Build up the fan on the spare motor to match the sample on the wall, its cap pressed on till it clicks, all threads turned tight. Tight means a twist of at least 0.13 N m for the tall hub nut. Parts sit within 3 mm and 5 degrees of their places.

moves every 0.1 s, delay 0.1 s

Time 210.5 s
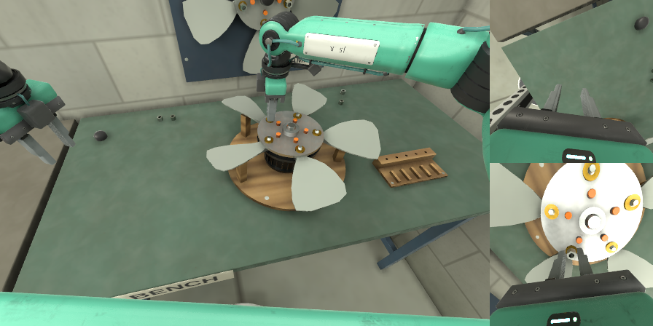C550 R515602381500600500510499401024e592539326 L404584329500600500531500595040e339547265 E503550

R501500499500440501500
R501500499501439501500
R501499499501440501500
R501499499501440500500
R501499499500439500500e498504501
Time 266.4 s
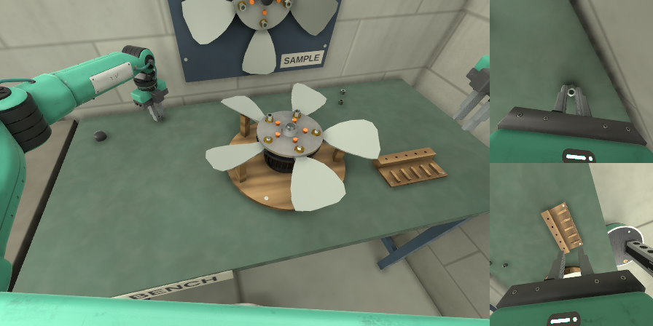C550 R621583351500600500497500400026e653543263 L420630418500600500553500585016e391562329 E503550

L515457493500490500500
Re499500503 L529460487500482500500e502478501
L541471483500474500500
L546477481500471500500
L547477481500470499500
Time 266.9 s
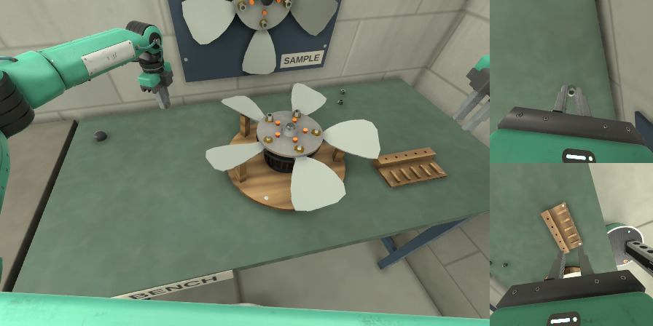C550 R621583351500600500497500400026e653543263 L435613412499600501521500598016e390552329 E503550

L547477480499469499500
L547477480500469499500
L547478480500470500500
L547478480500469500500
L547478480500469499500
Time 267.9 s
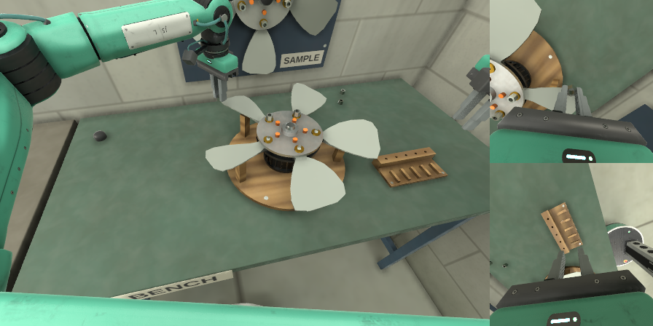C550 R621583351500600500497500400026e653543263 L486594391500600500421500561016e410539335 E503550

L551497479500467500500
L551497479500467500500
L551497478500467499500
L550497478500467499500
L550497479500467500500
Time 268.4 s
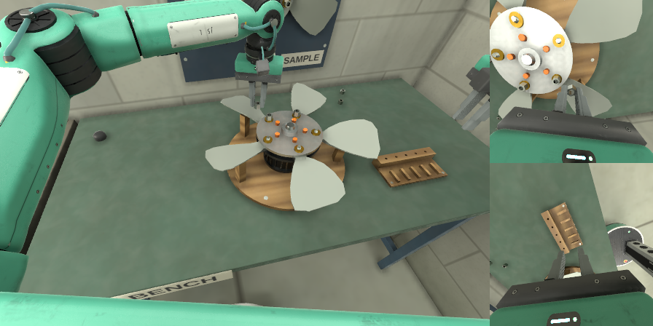C550 R621583351500600500497500400026e653543263 L512593380500600500400500506016e428537337 E503550

L551498479500467500500
L551498478500466500500
L550497478500466499500
L549497479500467499500
L546498480500470500500
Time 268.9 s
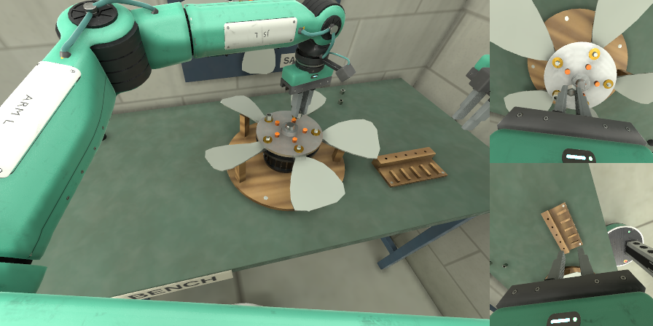C550 R621583351500600500497500400026e653543263 L539592369500600499414500449016e451535336 E503550

L530502486500481500500
L511506494501492500500
L498507500
L497504500
L498501499
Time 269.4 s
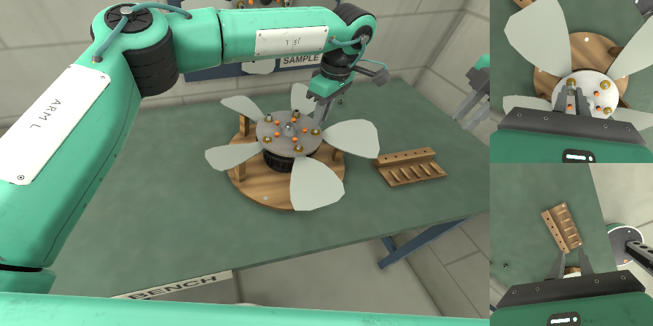C550 R621583351500600500497500400026e653543264 L547595366500600500425500434016e458535334 E503550

hold
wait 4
L498499499
hold
L498499499
L498499499
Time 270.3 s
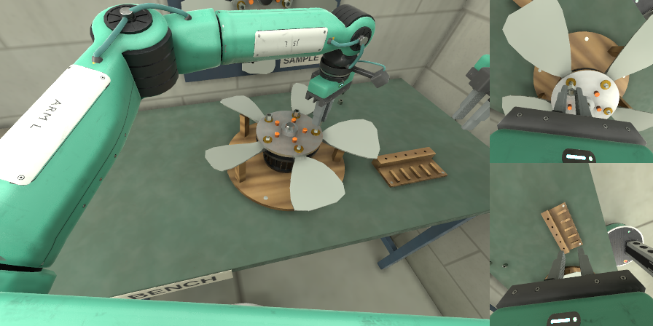C550 R621583351500600500497500400026e653543264 L546595366500600500424500434016e458535334 E503550

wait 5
L499506499
L500513500
L500513500
L499508499
L498504499
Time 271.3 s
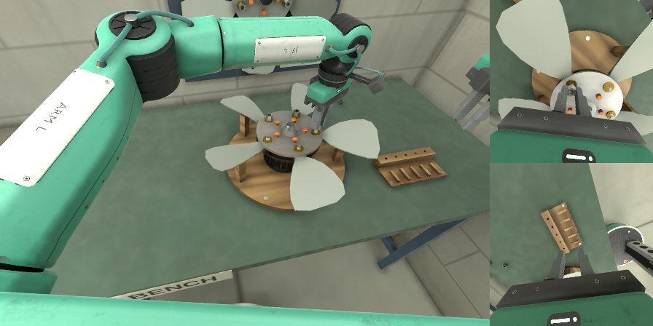C550 R621583351500600500497500400026e653543263 L546599367500600500424500434016e458538335 E503550

L498503499
L499502499
hold
hold
L498501499500523500500
L498501499501546500500
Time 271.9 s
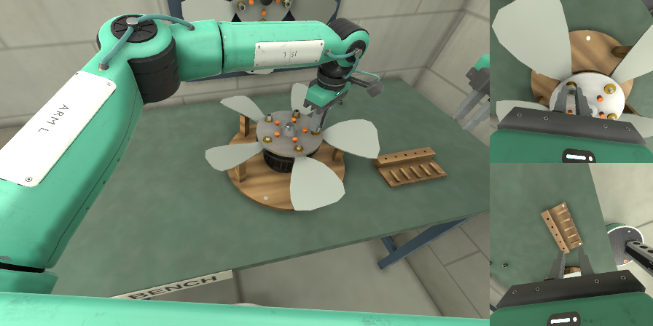C550 R621583351500600500497500400026e653543264 L547600367500600500423500436016e458539335 E503550

L498501499501558500500
L498501499500559500500
L498501499500560500500
L498501499500559501500
L498502499500559501500
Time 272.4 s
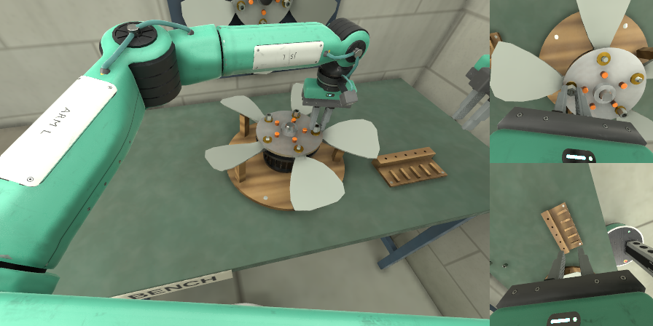C550 R621583351500600500497500400026e653543264 L547600367500600500405500533016e458542336 E503550

L498502499500559500500
L498502499500559500500
L497502499500559500500
L497502499500560500500
L497502499500558501500
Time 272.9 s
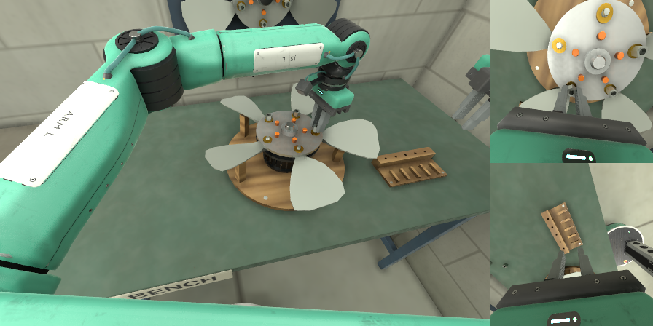C550 R621583351500600500497500400026e653543264 L547601367500600500481500598016e457544336 E503550

L497502500500559501500
L497501500500559500500
L497501500500559500500
L497501500500559501500
L497501500500559501500
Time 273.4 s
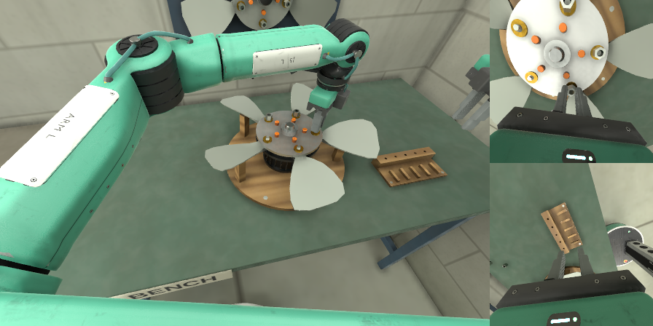C550 R621583351500600500497500400026e652543264 L547601366500600500575500566016e457546336 E503550

L497501500500559500500
L498501500500559500500
L498502500501559501500
L498502500501559500500
L498501500500556500500
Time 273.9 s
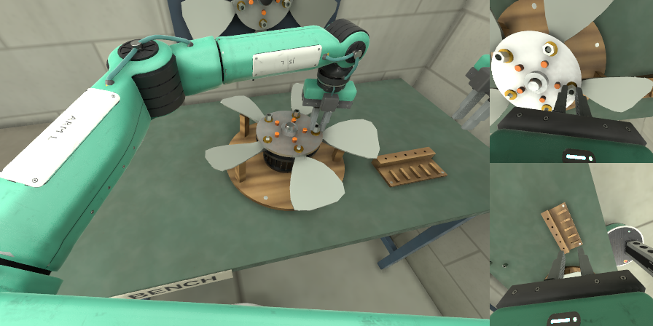C550 R621583351500600500497500400026e653543264 L547601366500600500595500467016e457547337 E503550

L498501500500536501500
hold
hold
hold
L498501500500501500510
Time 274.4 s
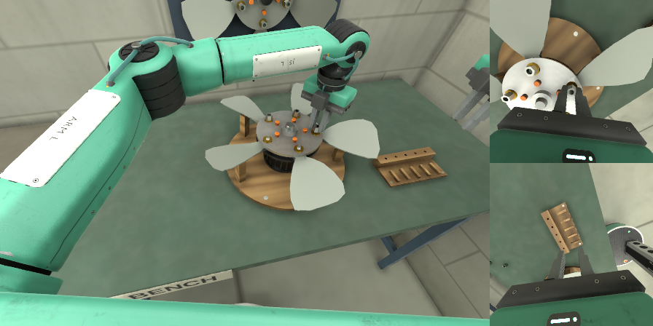C550 R621583351500600500497500400026e653543264 L547601366500600500573500432016e458548336 E503550

L498501500500501500508
hold
hold
L499499498501487500500
L499499498501464500500
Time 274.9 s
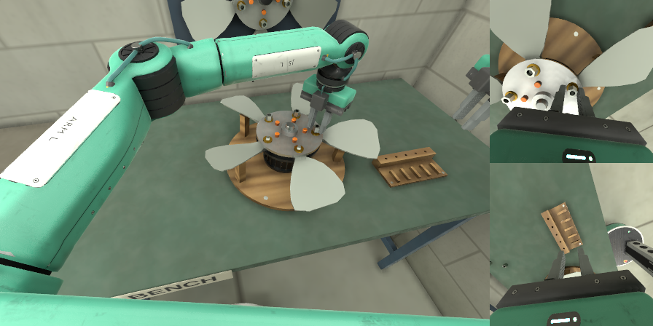C550 R621583351500600500497500400026e653543264 L546601366500600500576500435024e457548336 E503550

L499499499500446500500
L499499499500440499500
L499499499500439499500
L498498499500440500500
L499498499500439500500
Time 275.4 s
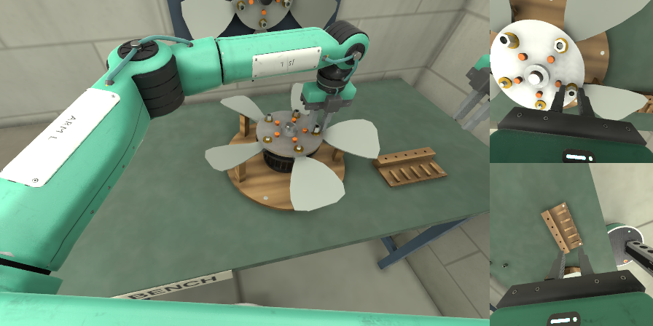C550 R621583351500600500497500400026e653543263 L546601367500600500595500533024e457547336 E503550

L499499499500439500500e505496499
L499500499500439500500
L498499499501440500500
L499499499501440499500
L499499499500439499500
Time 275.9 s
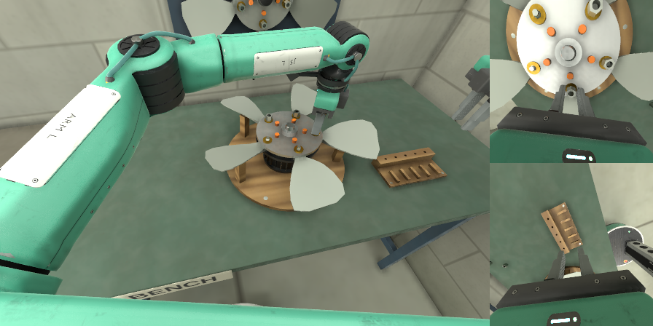C550 R621584351500600500497500400026e653543264 L546602367499600501514500599024e458545336 E503550

L499499499500440499500
L499499499500440500500
L498498499500439500500
L499498498500439500500
L499499498501439500500
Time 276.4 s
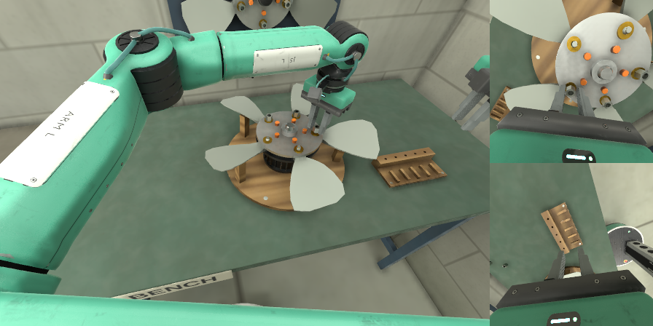C550 R621584351500600500497500400026e653543263 L546602367500600500419500558024e458543336 E503550

L499500499500440500500
L499499499500440500500e504492497
L499498499500439500500
L499498499501439500500
L499499499500440500500
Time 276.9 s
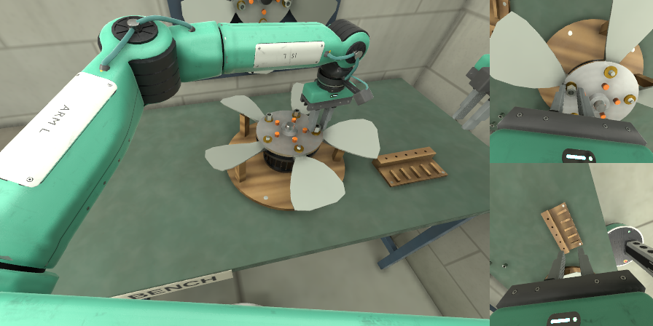C550 R621583351500600500497500400026e653543264 L546601367500600500410500456024e458538335 E503550

L498499499500439500500
L499499499500439499500
L499499499500452500476
L499499498500476500500
hold
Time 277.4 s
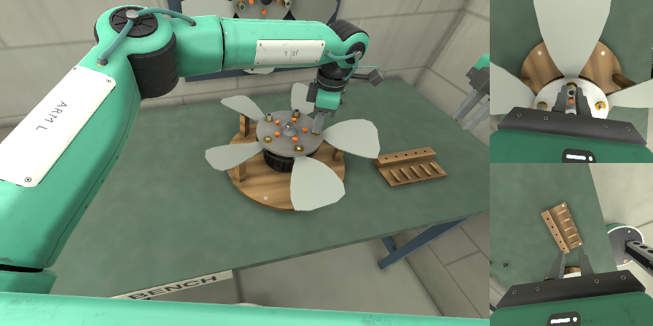C550 R621583351500600500497500400026e653543264 L546601367500600500476500403016e459536334 E503550

hold
L499498499500513500500
L499498499500536500500
L499498499500553500500
L499498499500559500500
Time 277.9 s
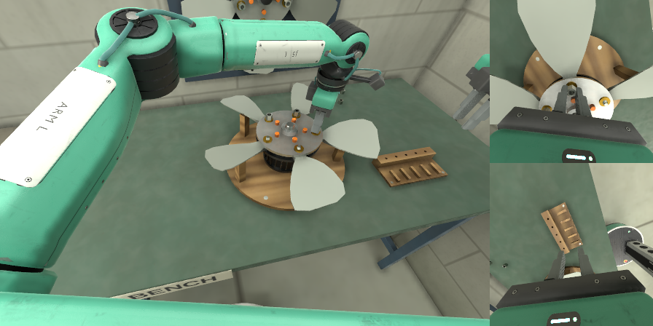C550 R621583351500600500497500400026e653543263 L546601366500600500437500422016e458537334 E503550

L499498499500560500500
L499498499500560500500
L498498499500561500500
L498498498500561500500
L498498498500561500500
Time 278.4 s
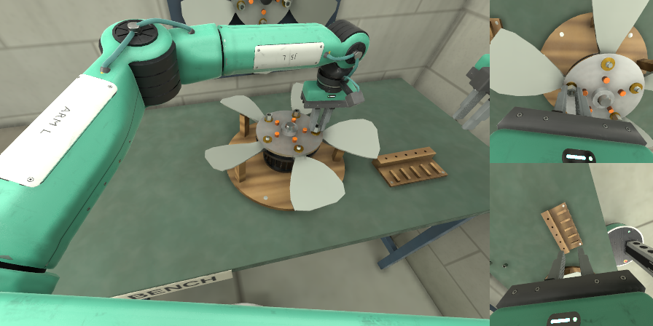C550 R621583351500600500497500400026e652543263 L546601366500600500402500519016e458541335 E503550

L498498498500561500500
L498498498500561500500
L497498499500561501500
L497498499500561501500
L497498499500561500500
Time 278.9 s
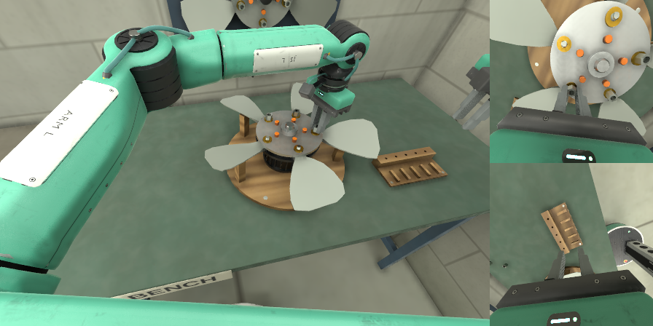C550 R621583351500600500497500400026e652543263 L547601366500600500472500596016e457543336 E503550

L497498499500561500500
L497498499500561501500
L497498500500560501500
L497498500500560501500
L497498500500560500500
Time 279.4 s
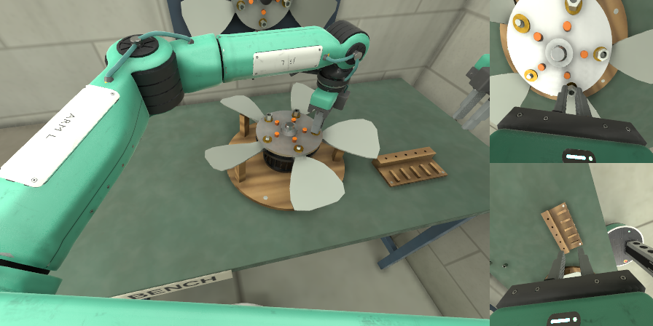C550 R621583351500600500497500400026e652543264 L547601366500600500572500569016e457546336 E503550

L497498500500560500500
L497498501501560501500
L497498501501560500500
L498498501501561500500
L498498501501560500500
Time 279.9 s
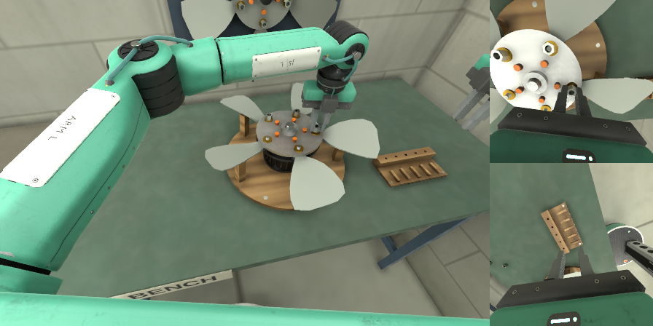C550 R621583351500600500497500400026e653543264 L546601366500600500595500468016e457547336 E503550

L498498501501547500500
L498498501501525500500
hold
hold
hold
